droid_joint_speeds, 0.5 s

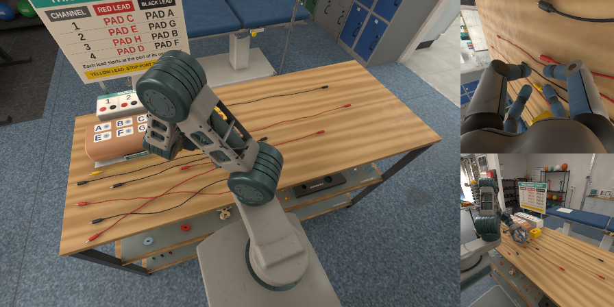R joints -2 -50 33 135 50 44 -24, 454 -33 874, 7 -80 -60, 66 49 -57, 35, tips 0 -27 158, 27 0 158, 0 27 158, -27 0 158. Torso joints 566. Base. Head -18 56. Camera 8 141 1526, 53 -17 -83, -31 -95 0

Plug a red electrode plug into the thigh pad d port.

[0.26, -0.35, -0.01, 0.20, -0.15, -0.09, 0.23, 0.78, 0.000, 0.000, 0.000, 0.000, 0.000, 0.000, 0.000, 0.000, 0.000, 0.000, 0.000, 0.000, -0.001, 0.000, 0.000, 0.000, 0.00, 0.00]
